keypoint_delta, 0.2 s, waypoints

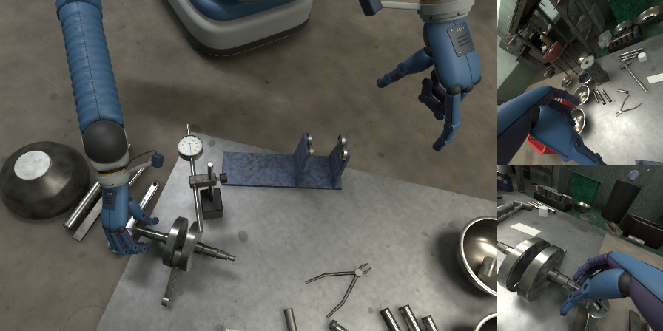R -167 812 270, 39 91 -11, -26 0 -96, 46, tips 15 11 144, 23 72 142, 6 72 142, -10 72 137. L 294 440 357, 0 100 0, -49 0 87, 85, tips 15 27 139, 15 -111 142, 6 -35 81, -9 -31 71. Camera 865, 7 87 49, 100 -8 0

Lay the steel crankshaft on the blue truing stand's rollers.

R500500500497500490503500510t500505500i500495500m500495500r500495500 L500500500498500504502500496t500500500i500500500m501500499r500500500
